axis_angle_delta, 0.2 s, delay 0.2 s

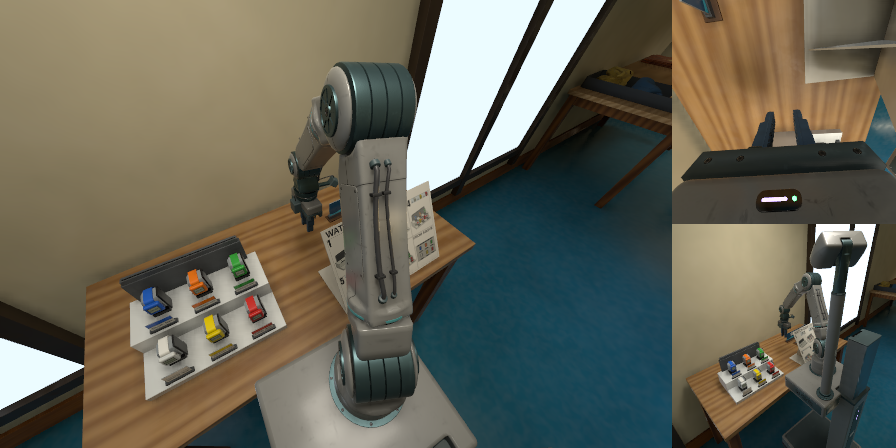R 505 -58 195, -1 6 -100, -100 -6 0, 26. Base. Camera -7 113 787, 59 -32 -74, -47 -88 0

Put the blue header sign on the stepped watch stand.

position: 5.5 -10.2 -2.4; rotation: -0.94 0.01 0.34 1.5
base: 0.0 0.0 0.0
